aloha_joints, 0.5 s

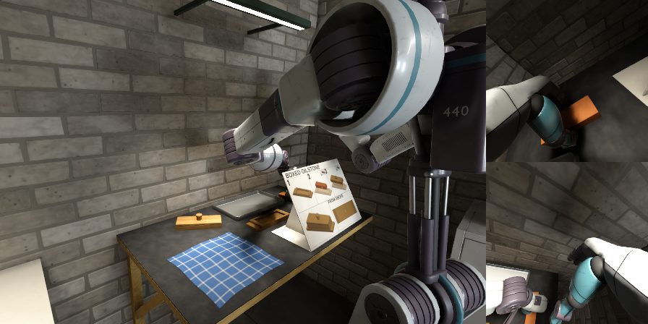R joints 58 14 -16 102 18 -111 19, 750 -170 1236, 0 0 -100, 100 0 0, 119, tips 21 -14 152, 30 130 154, 6 130 155. L joints 71 9 -88 59 81 -40 -19, 743 -186 828, 0 0 -100, -41 91 0, 59, tips 21 -19 153, 30 -98 155, 6 -99 154. Torso joints 569. Base. Camera -371 568 1317, 90 -37 -22, -38 -93 2
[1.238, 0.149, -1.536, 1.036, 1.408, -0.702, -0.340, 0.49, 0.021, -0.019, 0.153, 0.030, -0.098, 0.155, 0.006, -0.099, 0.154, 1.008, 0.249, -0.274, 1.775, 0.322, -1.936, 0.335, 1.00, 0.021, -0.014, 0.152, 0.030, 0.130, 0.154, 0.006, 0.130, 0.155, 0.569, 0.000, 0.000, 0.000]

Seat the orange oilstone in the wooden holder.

[1.238, 0.150, -1.536, 1.038, 1.408, -0.702, -0.339, 0.32, 0.022, -0.036, 0.152, 0.030, -0.082, 0.154, 0.005, -0.088, 0.154, 1.008, 0.248, -0.274, 1.776, 0.321, -1.936, 0.335, 1.00, 0.021, -0.014, 0.152, 0.030, 0.130, 0.154, 0.006, 0.130, 0.155, 0.569, 0.000, 0.000, 0.000]
